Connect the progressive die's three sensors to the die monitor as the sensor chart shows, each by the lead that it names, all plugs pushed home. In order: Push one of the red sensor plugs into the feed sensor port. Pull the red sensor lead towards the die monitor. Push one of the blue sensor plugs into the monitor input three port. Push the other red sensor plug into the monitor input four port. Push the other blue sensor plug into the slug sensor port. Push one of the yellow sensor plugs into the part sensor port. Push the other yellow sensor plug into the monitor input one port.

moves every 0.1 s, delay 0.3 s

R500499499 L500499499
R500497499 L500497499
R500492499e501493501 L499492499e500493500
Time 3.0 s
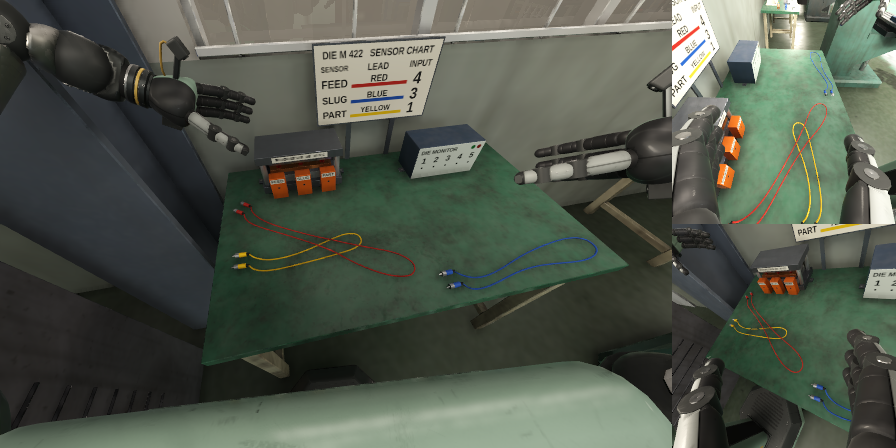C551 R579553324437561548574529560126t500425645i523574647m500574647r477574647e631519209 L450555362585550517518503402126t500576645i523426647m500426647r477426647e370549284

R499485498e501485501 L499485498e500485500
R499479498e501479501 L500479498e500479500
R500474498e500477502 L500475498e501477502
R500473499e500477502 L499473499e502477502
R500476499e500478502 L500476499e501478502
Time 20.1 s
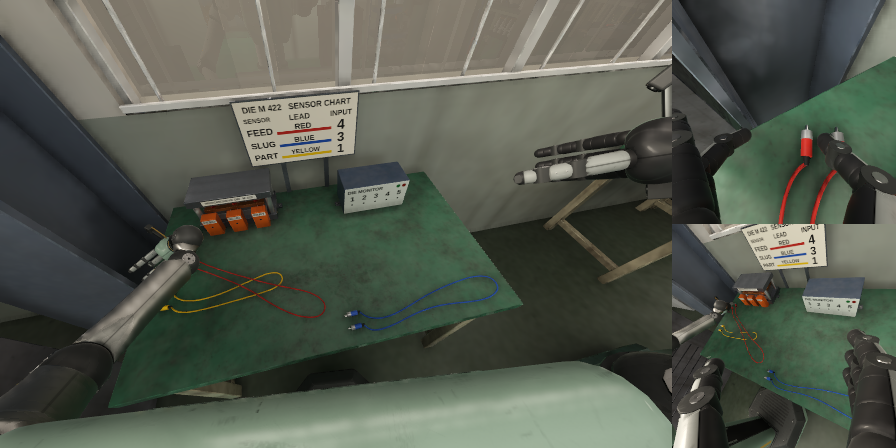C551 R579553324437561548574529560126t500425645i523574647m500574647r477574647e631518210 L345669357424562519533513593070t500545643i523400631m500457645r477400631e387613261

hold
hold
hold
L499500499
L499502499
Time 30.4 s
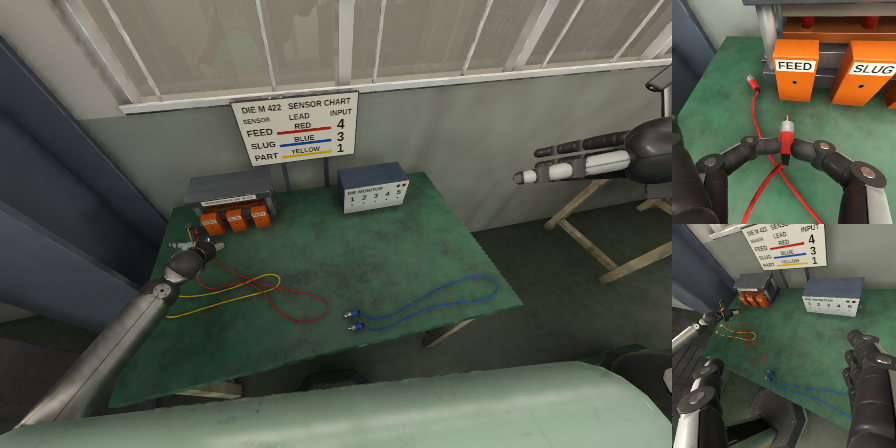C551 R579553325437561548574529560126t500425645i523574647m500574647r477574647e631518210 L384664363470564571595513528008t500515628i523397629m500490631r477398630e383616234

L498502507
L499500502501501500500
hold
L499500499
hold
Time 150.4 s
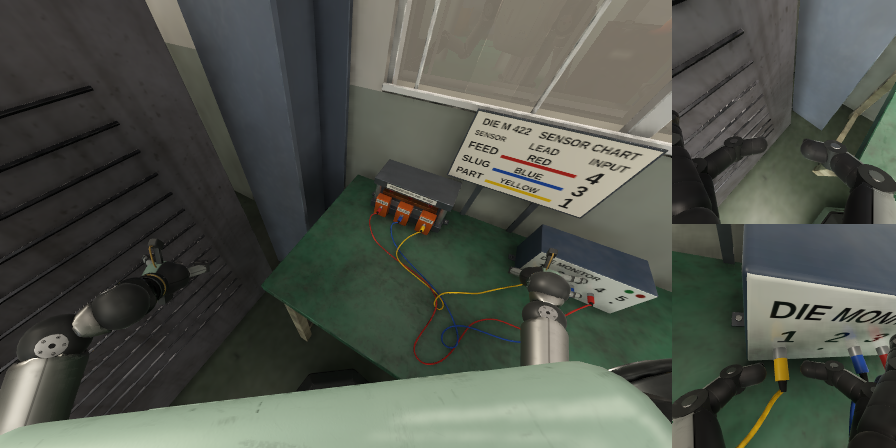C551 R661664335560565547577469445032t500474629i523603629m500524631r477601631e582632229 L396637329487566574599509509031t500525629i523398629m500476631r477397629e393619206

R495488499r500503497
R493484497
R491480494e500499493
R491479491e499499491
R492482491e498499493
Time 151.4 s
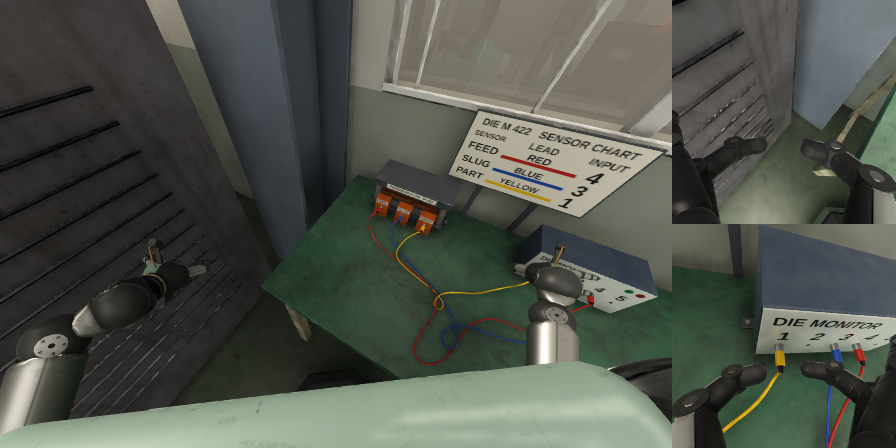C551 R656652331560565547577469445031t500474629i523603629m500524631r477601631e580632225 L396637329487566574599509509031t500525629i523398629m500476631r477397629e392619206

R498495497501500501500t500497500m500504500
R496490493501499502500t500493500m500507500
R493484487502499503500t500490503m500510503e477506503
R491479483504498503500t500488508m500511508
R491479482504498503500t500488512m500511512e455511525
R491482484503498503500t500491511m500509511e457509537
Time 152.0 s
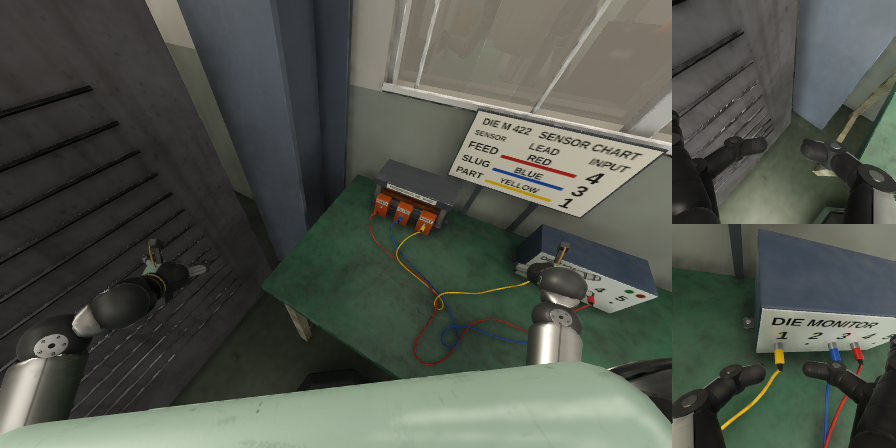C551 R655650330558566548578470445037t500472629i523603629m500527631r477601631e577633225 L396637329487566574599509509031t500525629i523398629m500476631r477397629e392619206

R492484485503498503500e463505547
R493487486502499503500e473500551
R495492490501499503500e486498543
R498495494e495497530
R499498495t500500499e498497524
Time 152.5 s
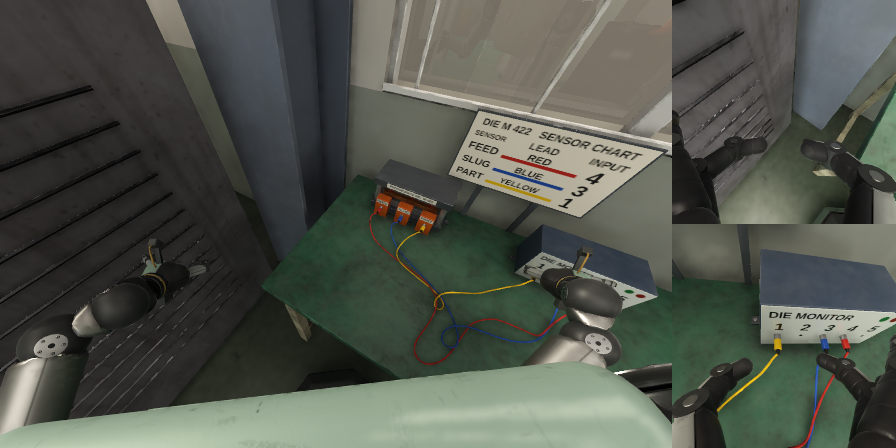C551 R650641322553565553581478446067t500458641i523603629m500542644r477601631e556637240 L396637329487566574599509509031t500525629i523398629m500476631r477397629e393619206

R499497496501500501500t500499500e500496524
R499495496501500501500e503495527
R499496496501499501500e504494529
R499498495e505493527
R506493492501501500500e519502490
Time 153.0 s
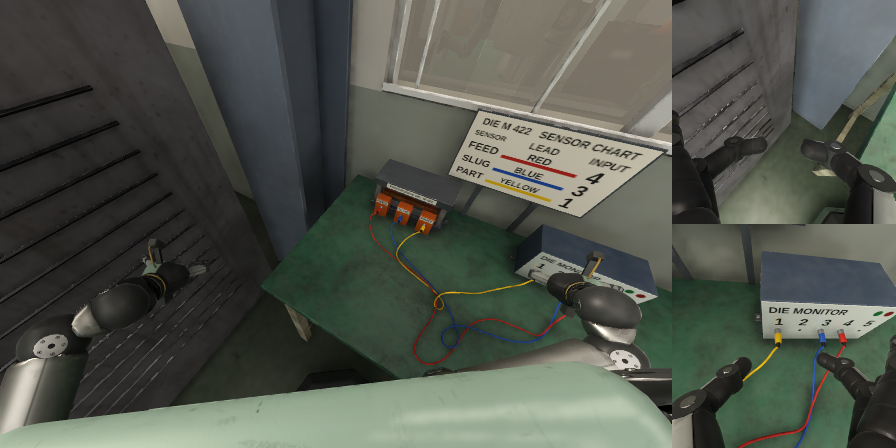C551 R647637317550566556583482447069t500456643i523603629m500543645r477601631e552636256 L396637329487566574599509509031t500525629i523398629m500476631r477397629e392619206

R510489492501502499500e537510441
R502494494501500500500e546506412
R489504497501498503500e544496411
R486506496501497505500e531491441
R491500495502498504500e515493477
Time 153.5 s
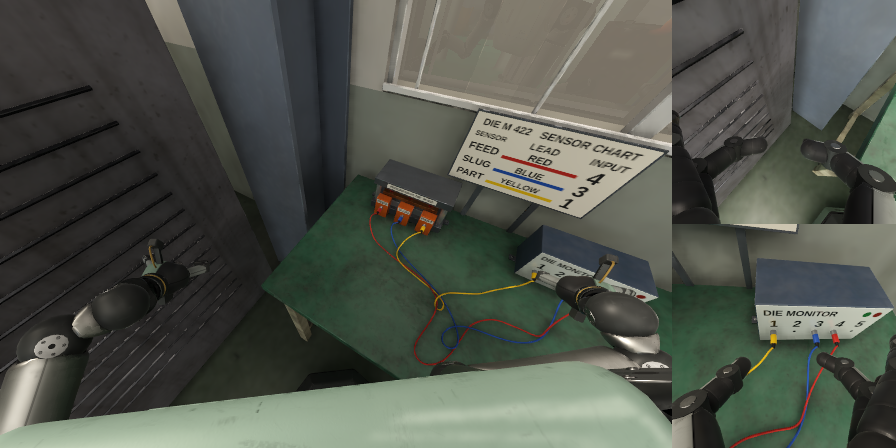C551 R649634314551565556582483445070t500455643i523603629m500543645r477601631e560636253 L396637329487566574599509509031t500525629i523398629m500476631r477397629e393619205

R496497497e506497493
Re502500498
R500500499500499500500
hold
hold
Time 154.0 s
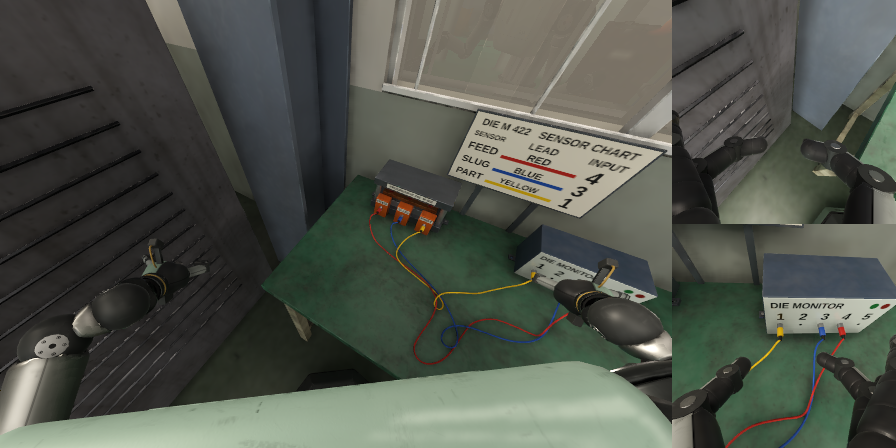C551 R644634313546566559584488447070t500455643i523603629m500543645r477601631e574634228 L396637329487566574599509509031t500525629i523398629m500476631r477397629e393619206

hold
hold
hold
hold
hold
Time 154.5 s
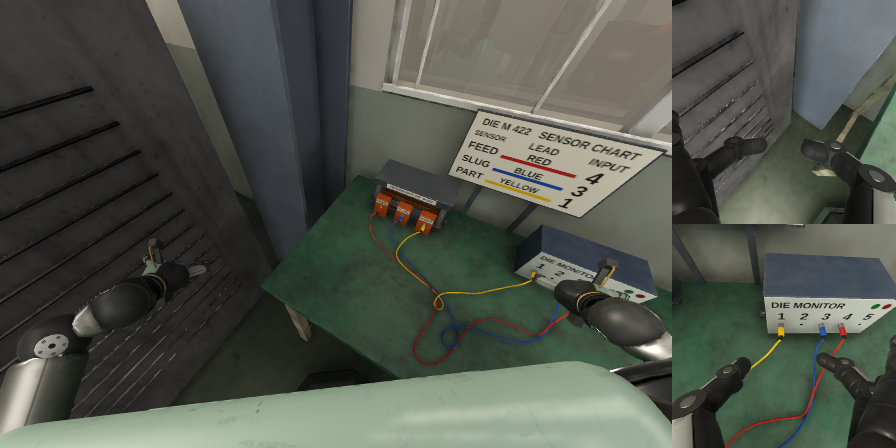C551 R644634313546566559585488448070t500455643i523603629m500543645r477601631e574634228 L396637329487566574599509509031t500525629i523398629m500476631r477397629e393619206

hold
hold
hold
hold
hold
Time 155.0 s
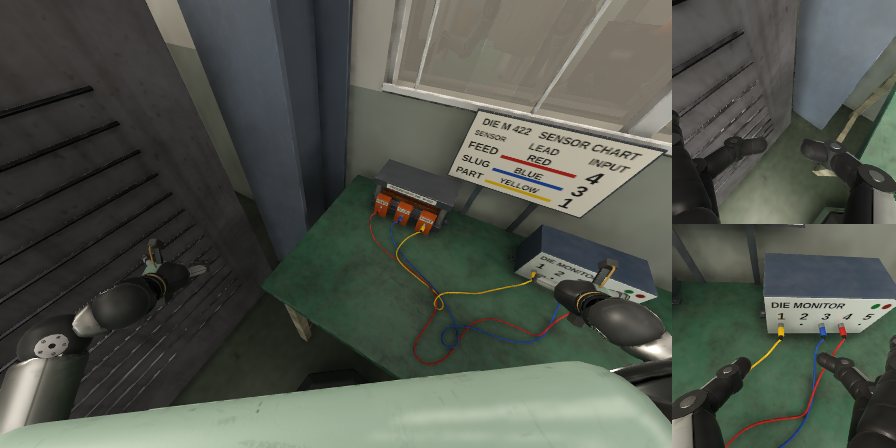C551 R644634313546566559585488448070t500455643i523603629m500543645r477601631e574634228 L396637329487566574599509509031t500525629i523398629m500476631r477397629e393619206

done
